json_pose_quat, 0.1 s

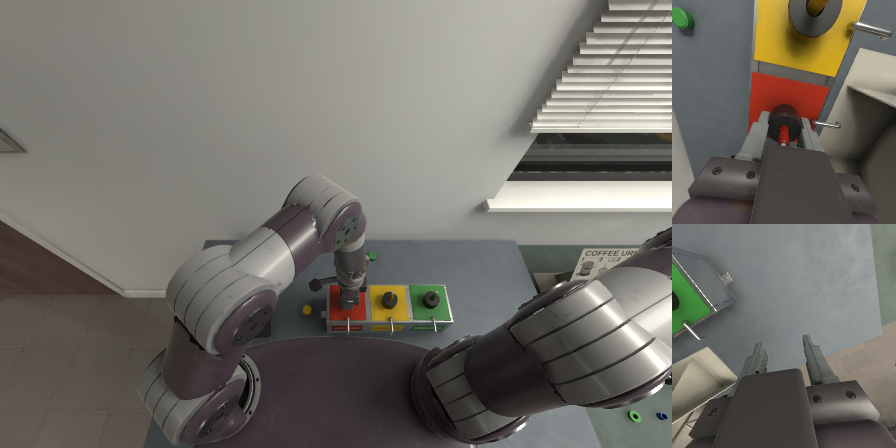R 178 -437 984, 1 -1 -100, -28 -96 1, 52. L 319 -31 930, 0 1 -100, -100 -2 0, 42. Base. Head 0 55. Camera 14 1 1737, 57 0 -82, 0 -100 0
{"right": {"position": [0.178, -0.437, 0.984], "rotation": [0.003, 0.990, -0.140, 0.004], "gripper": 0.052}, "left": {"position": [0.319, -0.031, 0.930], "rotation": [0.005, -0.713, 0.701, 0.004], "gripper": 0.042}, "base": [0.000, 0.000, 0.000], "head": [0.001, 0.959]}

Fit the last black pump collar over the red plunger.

{"right": {"position": [0.178, -0.438, 0.984], "rotation": [0.002, 0.990, -0.140, 0.004]}, "left": {"position": [0.320, -0.035, 0.929], "rotation": [-0.001, -0.518, 0.855, 0.004], "gripper": 0.037}, "head": [0.004, 0.960]}
